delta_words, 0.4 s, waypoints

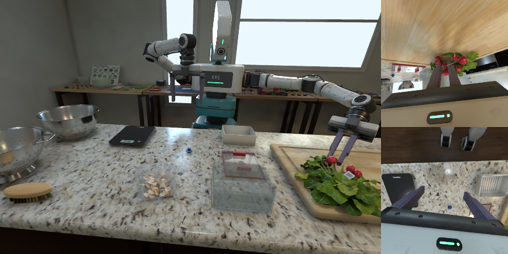R -14 203 846, 0 100 0, 97 0 -26, 128. L 498 318 513, -61 61 -51, 64 0 -77, 19. Base. Camera 391, 1 38 93, 100 -2 0

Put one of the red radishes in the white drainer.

R right 2 up 1 cw 2 tipright 1 close 40 L left 2 up 10 near 2 tipaway 0 close 5 B500500500
